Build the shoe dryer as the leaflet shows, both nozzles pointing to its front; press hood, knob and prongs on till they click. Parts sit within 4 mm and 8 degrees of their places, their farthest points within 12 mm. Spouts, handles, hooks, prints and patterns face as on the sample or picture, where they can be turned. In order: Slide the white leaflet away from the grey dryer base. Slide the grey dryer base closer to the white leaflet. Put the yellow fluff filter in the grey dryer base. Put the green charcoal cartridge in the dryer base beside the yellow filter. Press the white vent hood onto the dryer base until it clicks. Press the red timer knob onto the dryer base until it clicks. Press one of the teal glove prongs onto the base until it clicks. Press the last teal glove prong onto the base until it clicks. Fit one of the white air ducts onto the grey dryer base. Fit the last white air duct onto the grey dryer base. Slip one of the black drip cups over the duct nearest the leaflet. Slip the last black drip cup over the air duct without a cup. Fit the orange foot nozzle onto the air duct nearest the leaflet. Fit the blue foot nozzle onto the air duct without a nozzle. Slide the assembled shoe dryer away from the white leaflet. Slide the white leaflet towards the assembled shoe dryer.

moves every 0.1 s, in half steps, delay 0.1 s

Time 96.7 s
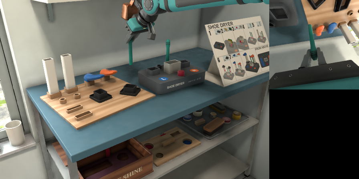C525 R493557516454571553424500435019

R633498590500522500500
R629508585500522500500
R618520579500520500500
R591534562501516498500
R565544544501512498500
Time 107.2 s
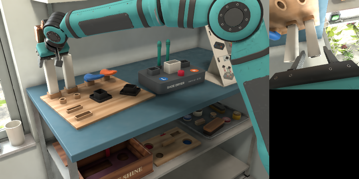C525 R407573492456571555422500437061

R496510512
R501504506500500500460
R500502503500500500460
R500502503500500500460
hold
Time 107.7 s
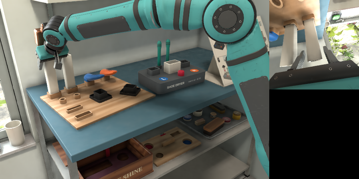C525 R406576494456571555422500437061

hold
R503496500499500502460
R501496498499500502490
R501496498499500502490
R503496500500498500490
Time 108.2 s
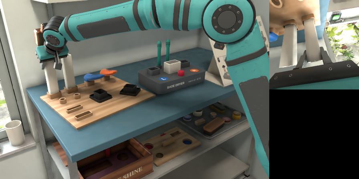C525 R406576494455571555422500437039

hold
R503496500
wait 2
R503480500
R504462498
R512446489505500504500
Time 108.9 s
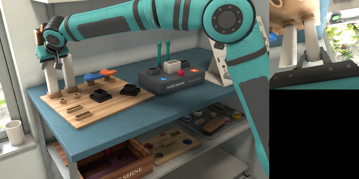C525 R406576494455571554423500436039

R525440476508500506500
R556444458509500508500
R592452446508500506500
R622462453503500503500
R643468468497500497500
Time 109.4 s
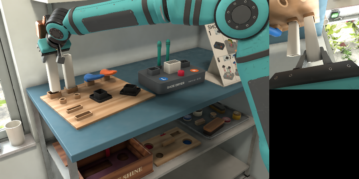C525 R412567489453567557423500436039

R652470489492500494500
R656474502489498491500
R656472515489498491500
R656472526489498491500
R652470539492496494500
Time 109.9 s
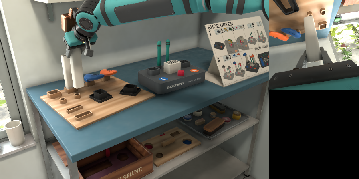C525 R442561487455571554424500436039

R649470550
R646470557500496500500
R643468564502496501500
R642468566503496503500
R641468567504498504500
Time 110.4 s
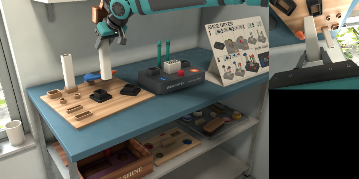C525 R467557495454573551425500434039

R642468566504500504500
R643466565507500504500
R645466564506502503500
R645468564504504501500
R644470561501506501500
